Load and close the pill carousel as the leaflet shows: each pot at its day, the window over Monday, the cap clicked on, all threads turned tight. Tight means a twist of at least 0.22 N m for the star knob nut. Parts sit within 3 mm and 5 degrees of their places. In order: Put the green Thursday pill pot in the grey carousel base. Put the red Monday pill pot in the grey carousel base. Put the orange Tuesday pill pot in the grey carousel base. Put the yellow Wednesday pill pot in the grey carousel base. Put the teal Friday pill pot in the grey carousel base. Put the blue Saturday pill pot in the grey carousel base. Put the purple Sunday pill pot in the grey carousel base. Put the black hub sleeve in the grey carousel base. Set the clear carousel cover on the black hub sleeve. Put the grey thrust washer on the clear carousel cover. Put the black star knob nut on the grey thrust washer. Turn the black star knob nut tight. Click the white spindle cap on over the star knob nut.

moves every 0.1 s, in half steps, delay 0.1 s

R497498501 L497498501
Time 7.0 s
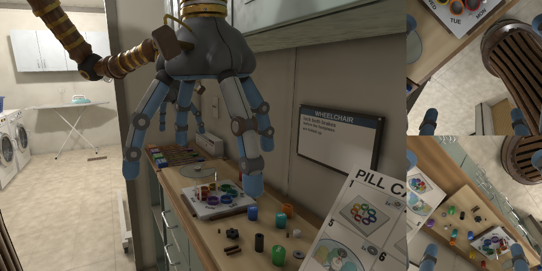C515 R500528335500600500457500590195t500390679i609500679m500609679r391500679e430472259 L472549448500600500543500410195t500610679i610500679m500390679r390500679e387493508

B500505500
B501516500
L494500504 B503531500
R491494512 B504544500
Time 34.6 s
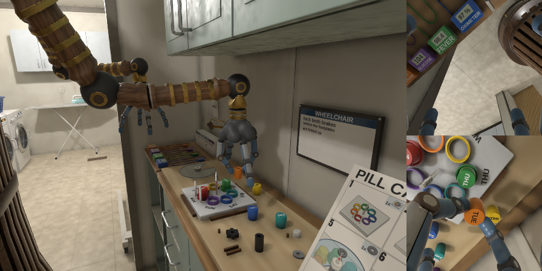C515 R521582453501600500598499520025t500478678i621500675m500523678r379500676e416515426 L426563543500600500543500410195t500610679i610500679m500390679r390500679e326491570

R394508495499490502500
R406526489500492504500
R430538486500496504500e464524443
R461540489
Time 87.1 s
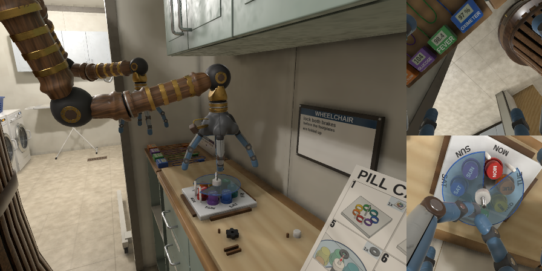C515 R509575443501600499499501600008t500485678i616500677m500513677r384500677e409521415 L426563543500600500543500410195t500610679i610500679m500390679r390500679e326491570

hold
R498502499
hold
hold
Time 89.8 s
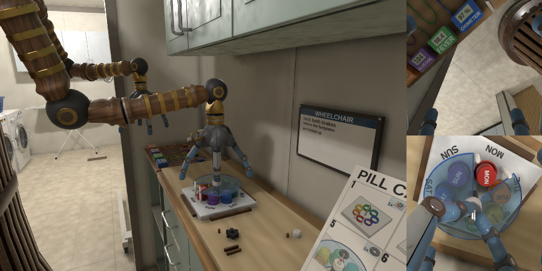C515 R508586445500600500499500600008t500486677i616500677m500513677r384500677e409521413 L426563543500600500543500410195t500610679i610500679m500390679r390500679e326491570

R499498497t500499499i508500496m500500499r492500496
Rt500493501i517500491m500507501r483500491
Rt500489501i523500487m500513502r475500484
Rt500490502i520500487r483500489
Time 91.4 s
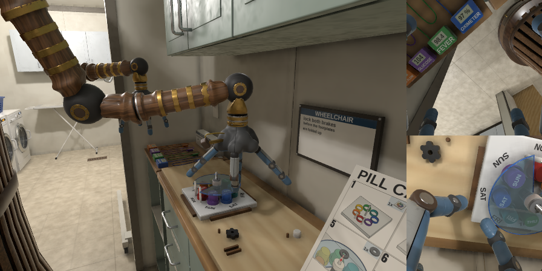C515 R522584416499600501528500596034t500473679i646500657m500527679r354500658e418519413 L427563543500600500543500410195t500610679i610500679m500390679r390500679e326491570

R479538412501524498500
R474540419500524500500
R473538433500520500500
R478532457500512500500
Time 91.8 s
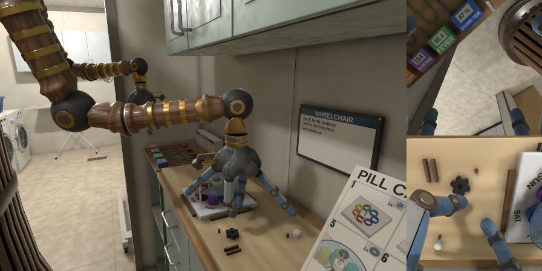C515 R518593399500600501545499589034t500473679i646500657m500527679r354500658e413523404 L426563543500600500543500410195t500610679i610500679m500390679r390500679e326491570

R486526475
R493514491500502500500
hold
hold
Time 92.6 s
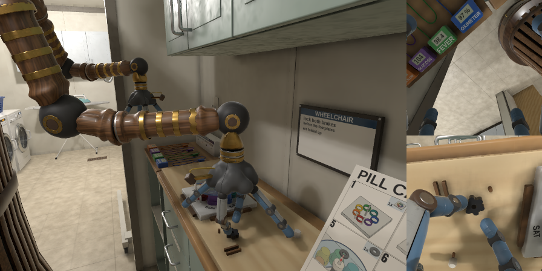C515 R516600394500600500549500587034t500473679i646500657m500527679r354500658e412524401 L426563543500600500543500410195t500610679i610500679m500390679r390500679e326491570

R499520497t500505500m500495500e505498504
R498510499t500505500m500494500
Rt500502499m500496498
Rt500506497i496500503m500491495r503500503
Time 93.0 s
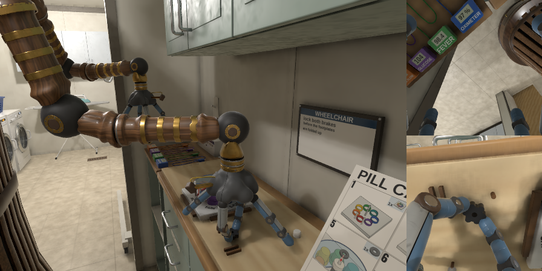C515 R516604394500600500549500587027t500477680i646500657m500523680r354500658e412524401 L426563543500600500543500410195t500610679i610500679m500390679r390500679e326491570

Rt500510494i493500506m500485491r507500506
Ri492500506r507500506
R499500497t500511494i492500506m500485492r508500506
R499490497500492500500i492500506r508500506
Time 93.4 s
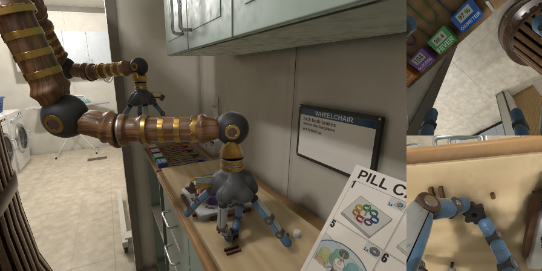C515 R516604394500600500549500587025t500478679i639500663m500522678r360500663e412524401 L426563543500600500543500410195t500610679i610500679m500390679r390500679e326491570

R499472497502482501500i492500505r508500506
R498450499502468501500i492500505r508500505
R499426502500454500500i492500505r508500505
R502416516500444500500i492500505r507500504
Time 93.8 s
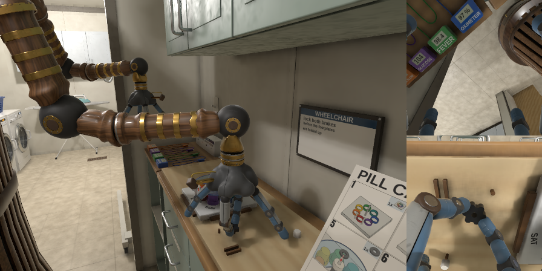C515 R516596394500600500532500595025t500478679i629500670m500522678r371500670e411525399 L426563543500600500543500410195t500610679i610500679m500390679r390500679e326491570

R506418539502440501500i491500505m500485493r508500504e518490526
R507434563502438501500i491500504e521488539
R506454582500438500500i493500503r506500503
R501470591499438502500i495500502r506500503
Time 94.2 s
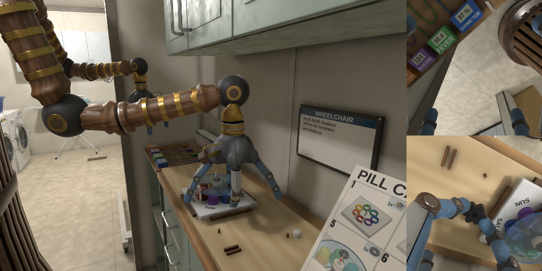C515 R517580405500600501486499599025t500478678i619500675m500523679r379500675e414523404 L426563543500600500543500410195t500610679i610500679m500390679r390500679e326491570

R495478595499438502500
R485484593500438500500
R476486594503438499500
R469488589502440501500e493496519
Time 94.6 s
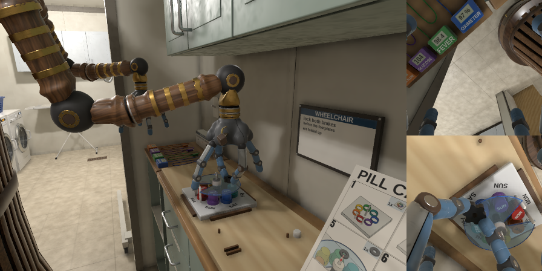C515 R516576426500600500441500581025t500478678i616500677m500523679r384500677e414522407 L427563543500600500543500410195t500610679i610500679m500390679r390500679e326491570

R464492580500444500500e491496518
R468502565502456501500
R478512539502476501500
R487514516502490501500
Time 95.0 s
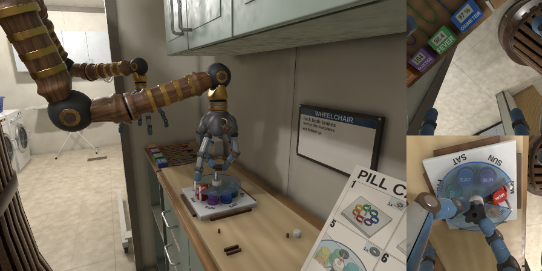C515 R509575443500600500416500554025t500478678i615500677m500523679r384500677e412522409 L426563543500600500543500410195t500610679i610500679m500390679r390500679e326491570

hold
hold
hold
hold
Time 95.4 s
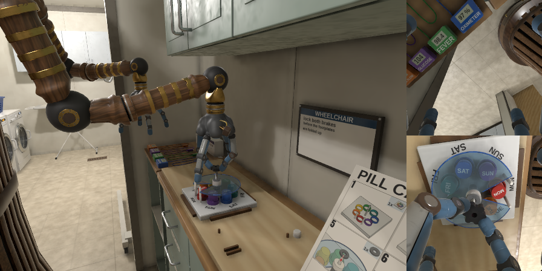C515 R508577444500600500414500551025t500478678i615500677m500523679r384500677e411522408 L426563543500600500543500410195t500610679i610500679m500390679r390500679e326491570

R500504500
R502508501
R501512498
R500514496
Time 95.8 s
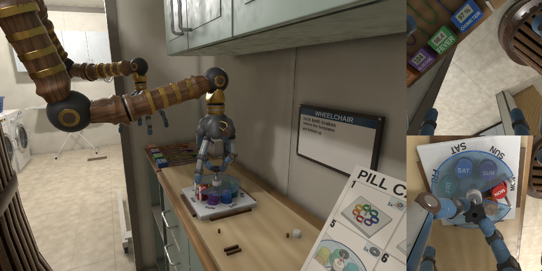C515 R508578445500600500414500552025t500478678i615500677m500523679r384500677e412522409 L426563543500600500543500410195t500610679i610500679m500390679r390500679e326491570

R498518495
R499520497
R499520497
R499514497
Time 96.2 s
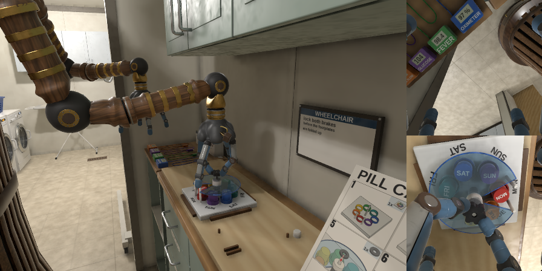C515 R508582445499600500414499552025t500478678i615500677m500523679r384500677e411523408 L426563543500600500543500410195t500610679i610500679m500390679r390500679e326491570

R499506497
hold
hold
R499504497500526500500t500509495
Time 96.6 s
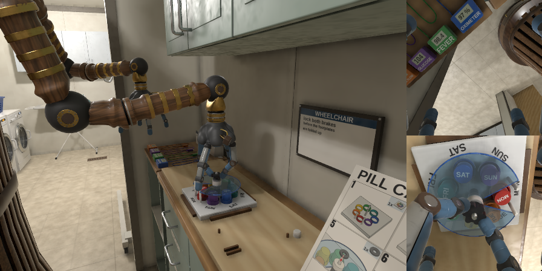C515 R508583445500600500414500552024t500478678i615500677m500522679r384500677e411523407 L426563543500600500543500410195t500610679i610500679m500390679r390500679e326491570

R499504497500556500500
R499502497500578500500t500508496m500486493e495496519
R499502497500592500500m499487493
R497504497500598500500
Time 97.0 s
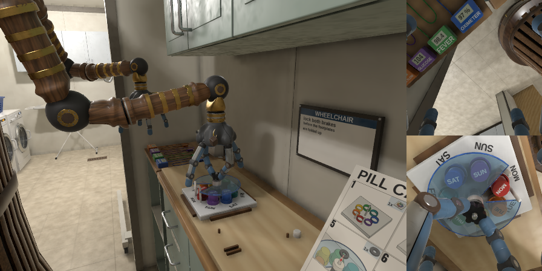C515 R508584445500600500454500589024t500478678i615500677m501522679r384500677e410522410 L426563543500600500543500410195t500610679i610500679m500390679r390500679e326491570

R497504497500600500500m498488494e493492528
R499502497500602500500
R498504499500604500500
R498504499500604500500e492488538
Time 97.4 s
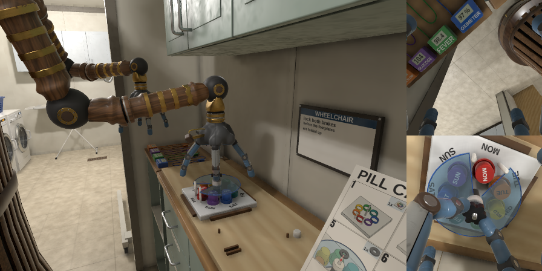C515 R508584445500600500529500596025t500478678i615500677m501522678r384500677e408521415 L426563543500600500543500410195t500610679i610500679m500390679r390500679e326491570

R499504497500602500500
R499504497500602500500e492484546
R499504497500602500500
R498504499500602500500e491476557
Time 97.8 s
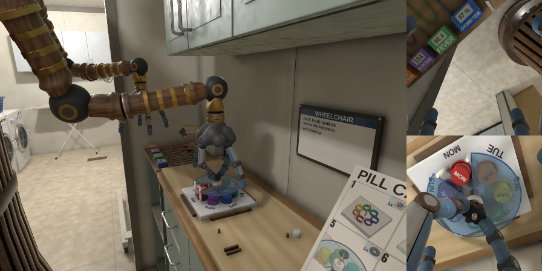C515 R508584445500600500588499548025t500478678i615500677m500522678r384500677e406518424 L426563543500600500543500410195t500610679i610500679m500390679r390500679e326491570

R499504497500602500500
R499504497500602500500
R499504497500604500500e498464566
R499504497500604500500
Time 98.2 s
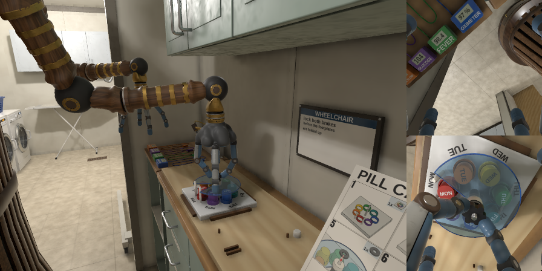C515 R508584445500600501596500472024t500478678i615500677m500522678r384500677e404511437 L426563543500600500543500410195t500610679i610500679m500390679r390500679e326491570

R499504497500602500500
R497504497498602499500
R497504497497604501500
R497504497499604502500e514446562
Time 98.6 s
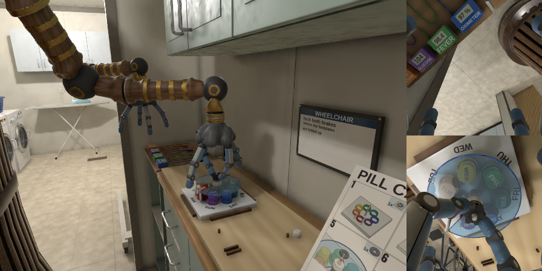C515 R508584445500600500548500413025t500478678i615500677m500522678r384500677e405502450 L426563543500600500543500410195t500610679i610500679m500390679r390500679e326491570

R499504497500602500500
R499504497498602499500
R497504497498602499500
R497506497500602500500
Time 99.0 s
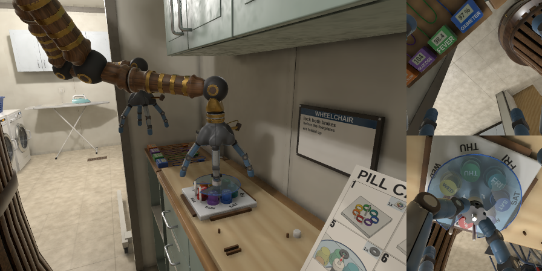C515 R508584445500600500473500404025t500478678i615500677m500522678r384500677e408491461 L426563543500600500543500410195t500610679i610500679m500390679r390500679e326491570

R497506497499602502500
R497506497499604502500
R497506497497604501500
R497506497497602501500
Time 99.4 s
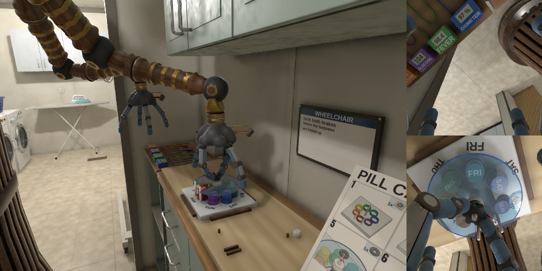C515 R508584445500600500413500451024t500478678i615500677m500522678r384500677e413479469 L426563543500600500543500410195t500610679i610500679m500390679r390500679e326491570

R497506497500600500500t500506498m499490496
R495506496500588500500t500502499m500496498
R495506496499570502500t500499500m500501500
R497506497499540502500
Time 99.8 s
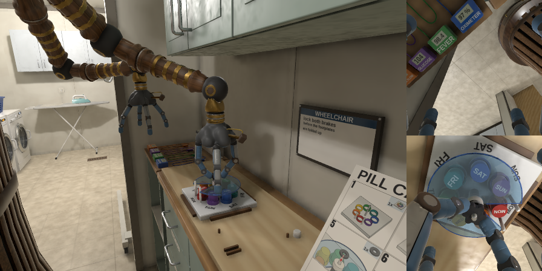C515 R508584445500600500401500514026t500477679i615500677m501522678r384500677e418470474 L426563543500600500543500410195t500610679i610500679m500390679r390500679e326491570

R497506497500514500500t500499499m500502500
Rt500498500m499502500
Rt500495500i506500498m499505500r495500497
Rt500494500i515500492m499506500r483500491
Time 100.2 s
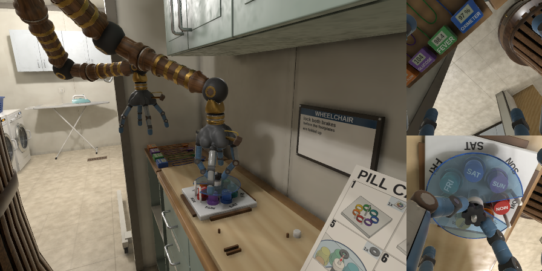C515 R508585445500600500402500520032t500474679i617500676m500525678r383500677e419470474 L426563543500600500543500410195t500610679i610500679m500390679r390500679e326491570

Rt500495500i517500491r480500489
Rt500498500i516500490r482500488
R500498496500482500500i514500490m500501501r489500492
R500498496500456500500i512500491r491500492
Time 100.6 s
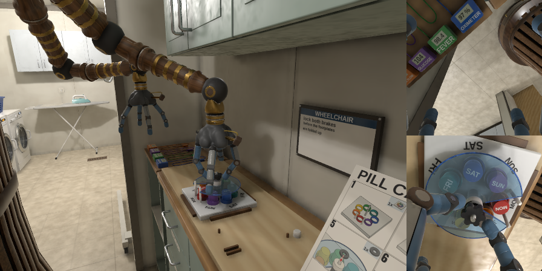C515 R508585445500600500401500515041t500469679i636500665m500530678r363500665e418470474 L426563543500600500543500410195t500610679i610500679m500390679r390500679e326491570

R499500497500430500500i509500493r490500492
R499500497500410500500i505500496r495500496
R497498497500400500500r496500496e480544475
R497498497500396500500i501500499
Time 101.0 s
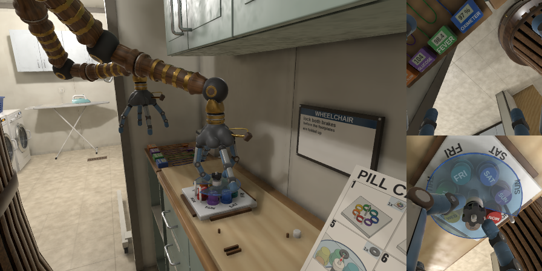C515 R508585444500600499412499452041t500469679i645500658m500530679r356500659e413479469 L426563543500600500543500410195t500610679i610500679m500390679r390500679e326491570

R499500497502394501500
R500502496502394501500
R499500497502394501500
R499500497502394501500
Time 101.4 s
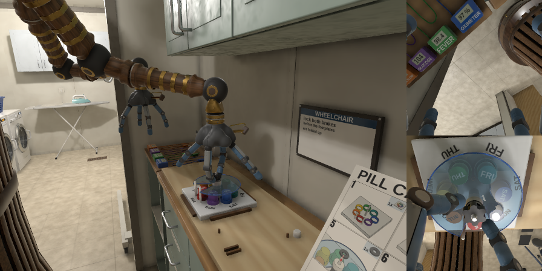C515 R508585444500600499475499403041t500469679i646500658m500530679r354500658e408491461 L426563543500600500543500410195t500610679i610500679m500390679r390500679e326491570

R499500497502394501500
R500500496502394501500
R500500496502394501500
R500500496502394501500
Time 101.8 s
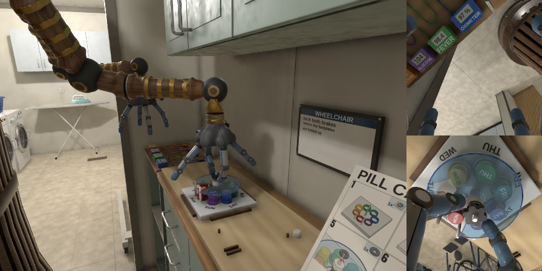C515 R508585444500600498555499416041t500469679i646500658m500530679r354500657e404503449 L426563543500600500543500410195t500610679i610500679m500390679r390500679e326491570

R500500496502394501500e500542444
R500500496504394501500
R499498497504396501500
R500498496502396501500
